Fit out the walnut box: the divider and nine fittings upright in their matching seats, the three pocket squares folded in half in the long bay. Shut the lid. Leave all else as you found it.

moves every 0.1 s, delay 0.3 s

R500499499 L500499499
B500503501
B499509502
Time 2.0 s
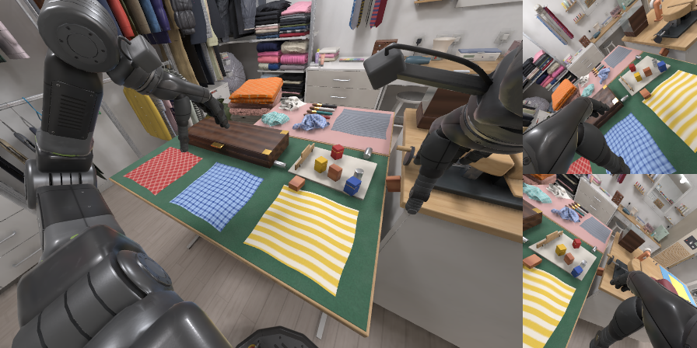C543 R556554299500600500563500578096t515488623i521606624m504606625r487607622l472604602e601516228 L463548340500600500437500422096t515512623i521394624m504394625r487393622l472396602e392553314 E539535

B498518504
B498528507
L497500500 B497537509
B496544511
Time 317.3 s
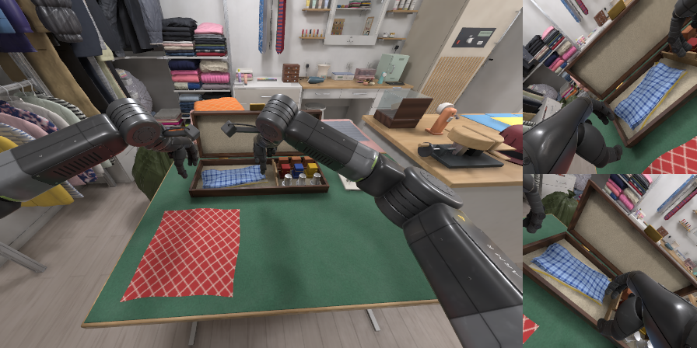C540 R500585362500600500485500599045t515517625i524577626m506577626r490540566l478539560e572561305 L443585358500600501494501400046t514484624i524423625m507423625r490460566l478461559e386552279 E497530

R482509462t500495500i500505500m500505500 L485509463t500505500i500495500m499495500
R482510462t500498500i500502500m500501500e488504502 L485510462t500502500i500498500m499498500
R483510462499500499500t500495500i500505500m500505500 L486511463t500505500i500496500m500496500
R485511462e489500501 L488513464e483502468
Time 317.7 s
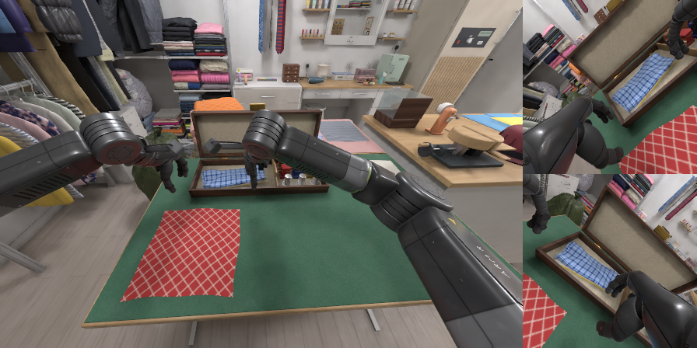C540 R493588349500600500485500599053t515513625i524580626m506581626r490540566l478539560e570565305 L438589346500600501494501400053t515487624i524419625m507419625r490460566l478461559e378554269 E497530

R487514462e492492501 L490514464e486501467
R489516463e494485502 L492516464e487502467
R491517464e494484503 L493517467
R492517466e490491502 L494516471
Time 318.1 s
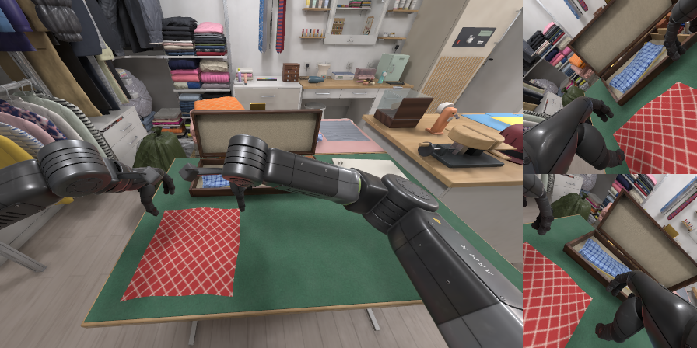C540 R486593333501600500485501599062t514509625i524585626m507585626r490540566l478539560e566566306 L432594331500600501494501400062t515492624i524415625m506415625r490460566l478461559e370556255 E497530

R494516472e489501501 L495515476
R496516479 L497514482
R498516488 L499514489
R500515495 L500513496
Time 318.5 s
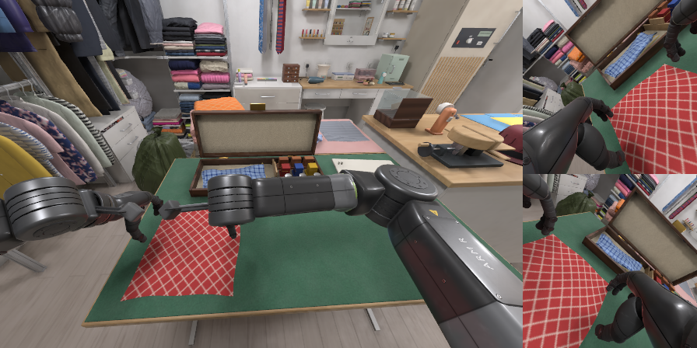C540 R481601319501600500485500599063t514508625i524586626m507586626r490540566l478539560e563561307 L428601317500600500494500400063t515492624i524414625m507414625r490460566l478461559e365557242 E497530

R501511498 L501510499
R501507499 L501507499
R501503499
L501500499
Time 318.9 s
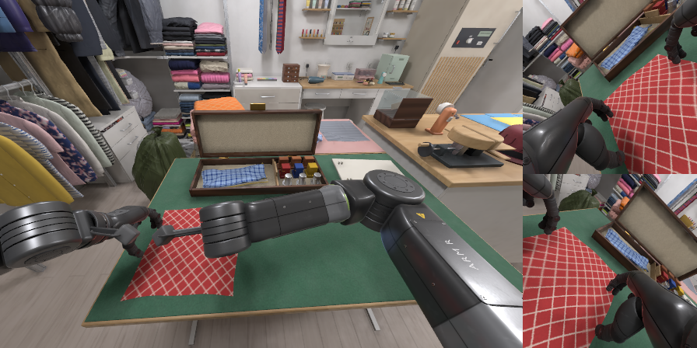C540 R480607313501600499485501599063t514508625i524586626m507586626r490540566l478539560e560565307 L427607312500600500494500400063t515493624i524414625m507414625r490460566l478461559e364558237 E497530

hold
hold
R500500500 L501500499
R500502500501500500500 L501502500
